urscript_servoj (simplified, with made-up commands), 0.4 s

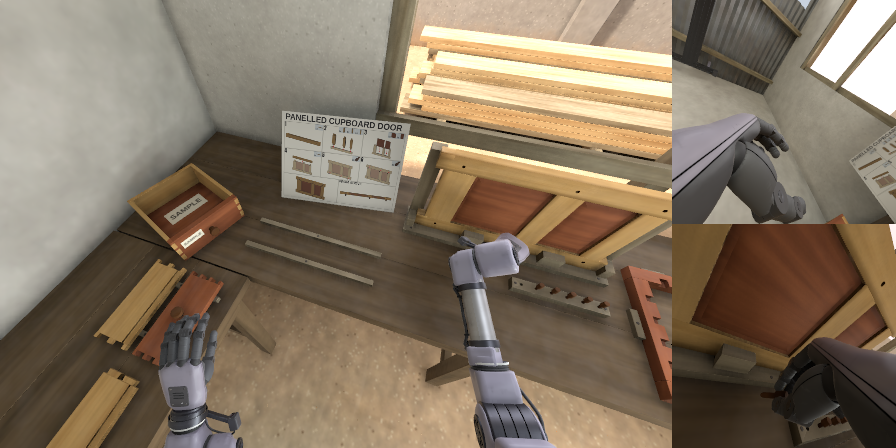R joints 22 13 81 -28 -73 52, 581 -477 81, 10 -20 -98, 58 -78 22, 7, tips 15 36 124, 21 58 125, 5 58 125, -12 42 56, -28 40 51. L joints -32 -3 116 -4 33 2, 398 259 172, 98 0 -17, -17 0 -98, 62, tips 15 -8 124, 24 -85 125, 5 -86 125, -14 -86 122, -36 -86 109. Torso joints 428. Base. Head -3 54. Camera 233 -4 752, 59 -3 -81, -5 -100 0
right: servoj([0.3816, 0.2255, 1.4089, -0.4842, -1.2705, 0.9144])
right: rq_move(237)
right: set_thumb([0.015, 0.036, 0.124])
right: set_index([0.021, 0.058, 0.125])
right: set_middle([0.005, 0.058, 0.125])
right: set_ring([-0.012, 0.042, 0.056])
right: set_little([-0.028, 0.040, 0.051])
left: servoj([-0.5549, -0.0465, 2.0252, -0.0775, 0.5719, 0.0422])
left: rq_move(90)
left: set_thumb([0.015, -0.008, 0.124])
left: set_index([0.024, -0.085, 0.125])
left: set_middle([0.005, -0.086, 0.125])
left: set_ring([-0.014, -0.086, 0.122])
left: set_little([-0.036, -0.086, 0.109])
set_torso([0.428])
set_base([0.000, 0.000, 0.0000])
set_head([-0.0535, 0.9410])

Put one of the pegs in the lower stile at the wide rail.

right: servoj([0.4394, 0.0763, 1.3187, -0.5359, -1.2531, 1.6951])
right: rq_move(255)
right: set_thumb([0.016, 0.049, 0.120])
right: set_index([0.021, 0.052, 0.123])
right: set_middle([0.005, 0.050, 0.122])
right: set_ring([-0.012, 0.043, 0.056])
left: servoj([-0.5557, -0.0446, 2.0258, -0.0764, 0.5718, 0.0425])
left: rq_move(91)
left: set_thumb([0.015, -0.009, 0.124])
left: set_index([0.024, -0.086, 0.125])
left: set_ring([-0.014, -0.085, 0.122])
set_base([0.000, 0.000, -0.0001])
set_head([-0.0561, 0.9410])
